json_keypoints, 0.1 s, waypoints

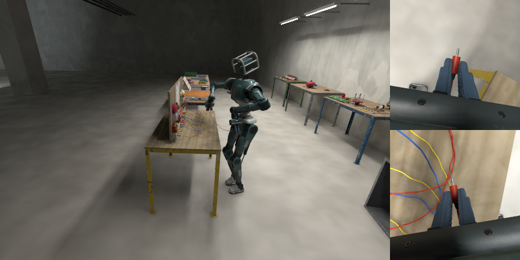R 271 -377 150, 1 -50 -87, -100 -3 0, 11. L 279 372 150, 2 50 -87, 100 -4 0, 11. Base. Camera 1173 1804 835, -30 -88 -38, -95 32 2
{"right": {"points": [269.2, -317.1, 253.5, 286.2, -376.7, 149.5, 255.1, -377.6, 149.6]}, "left": {"points": [276.8, 312.1, 253.8, 294.8, 371.2, 149.7, 263.7, 372.6, 149.8]}, "base": [0.0, 0.0, 0.000]}

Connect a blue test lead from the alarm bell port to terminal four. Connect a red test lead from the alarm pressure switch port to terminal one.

{"right": {"points": [268.8, -317.3, 253.2, 280.3, -377.0, 149.3, 260.2, -377.6, 149.3]}, "left": {"points": [276.5, 311.7, 254.1, 288.9, 371.3, 150.1, 268.8, 372.0, 150.1]}, "base": [21.4, -78.1, -0.213]}
